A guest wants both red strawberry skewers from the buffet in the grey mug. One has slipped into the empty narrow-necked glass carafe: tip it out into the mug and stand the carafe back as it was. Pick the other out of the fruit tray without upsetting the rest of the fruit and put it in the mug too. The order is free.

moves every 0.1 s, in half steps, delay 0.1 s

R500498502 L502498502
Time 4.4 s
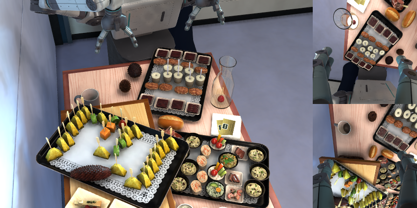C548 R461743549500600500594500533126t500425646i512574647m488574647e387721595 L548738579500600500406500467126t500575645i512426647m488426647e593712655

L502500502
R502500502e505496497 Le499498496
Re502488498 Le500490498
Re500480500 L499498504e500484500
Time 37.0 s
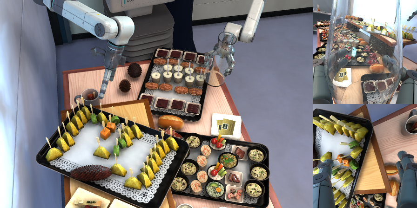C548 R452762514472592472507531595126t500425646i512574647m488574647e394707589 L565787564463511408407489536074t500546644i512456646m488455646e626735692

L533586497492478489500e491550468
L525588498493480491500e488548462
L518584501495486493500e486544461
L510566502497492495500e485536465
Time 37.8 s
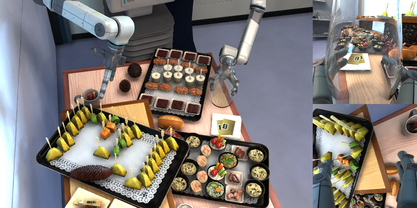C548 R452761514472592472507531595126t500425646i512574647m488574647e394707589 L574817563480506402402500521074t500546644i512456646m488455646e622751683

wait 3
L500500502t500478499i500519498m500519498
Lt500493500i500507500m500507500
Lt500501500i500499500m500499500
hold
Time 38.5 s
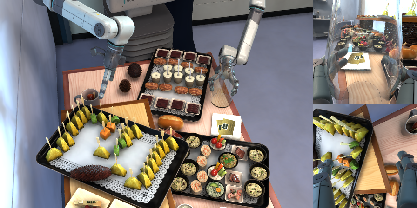C548 R452761514472592472507531595126t500425646i512574647m488574647e394707589 L574817563480507402402500520076t500548644i512455646m488454646e622752683

Lt500501500i500499500m500499500
Li500499500m500499500
Lt500503500i500495500m500495500
Lt500509501i500488501m500489501
Lt500514501i500482501m500484501
Lt500516500i500483500m500484500
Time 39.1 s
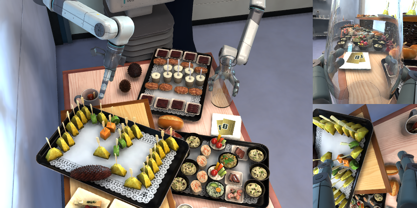C548 R452762514472592472507531595126t500425646i512574647m488574647e394707589 L574817563480507402402500520094t500556645i512445646m488445646e622752683

Lt500516501i500484500m500485500
Lt500509501m500490500
Lt500503501
Lt500502500
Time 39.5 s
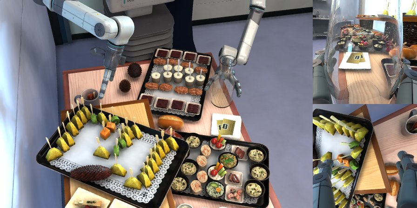C548 R452761514472592472507531595126t500425646i512574647m488574647e394707589 L574817563480507402402500520126t500573646i512426646m488427647e622752682

hold
Li500501500
hold
L499494506
L500492510
L503486523
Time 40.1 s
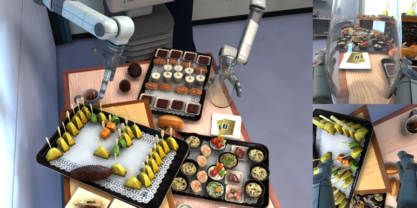C548 R452762514472592472507531595126t500425646i512574647m488574647e394707589 L574817564480507402402500520126t500575646i512426647m488426647e622752683

L506478537e512500542
L510468554
L514464567
L513458571
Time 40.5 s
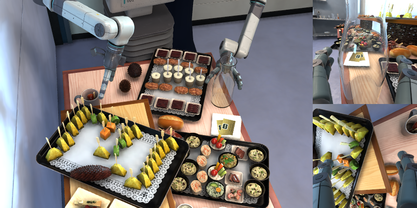C548 R452762514472592472507531595126t500425646i512574647m488574647e394707589 L576813571480507402402500520126t500575646i512426647m488426647e625751692

L513460573
L512462567
L510468554
L506478537
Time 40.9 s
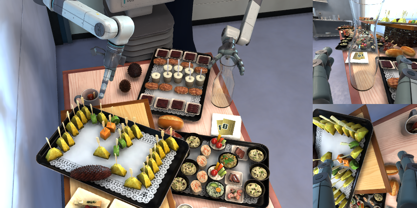C548 R452761514472592472507531595126t500425646i512574647m488574647e394707589 L579805587481507402402500520126t500575646i512426647m488426647e627746710

L503486523
L500492510
hold
hold
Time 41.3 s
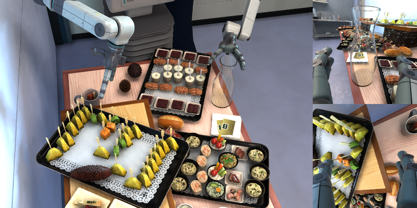C548 R452761514472592472507531595126t500425646i512574647m488574647e394707589 L580802592480507402402500520126t500575646i512426647m488426647e627744718

hold
hold
hold
L496498501
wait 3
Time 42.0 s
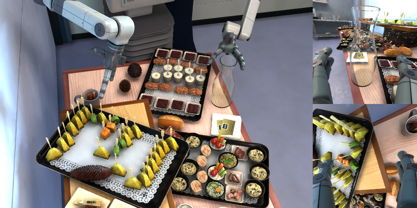C548 R452761514472592472507531595126t500425646i512574647m488574647e394707589 L580802591480507402402500520126t500575646i512426647m488426647e627744717

hold
hold
hold
hold
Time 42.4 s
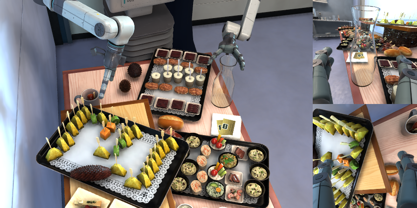C548 R452761514472592472507531595126t500425646i512574647m488574647e394707589 L580802591480507402402500520126t500575646i512426647m488426647e627744717

hold
hold
hold
hold
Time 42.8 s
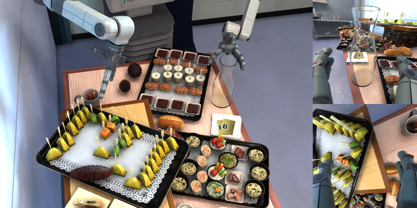C548 R452761514472592472507531595126t500425646i512574647m488574647e394707589 L580802591480507402402500520126t500575646i512426647m488426647e627744717

done
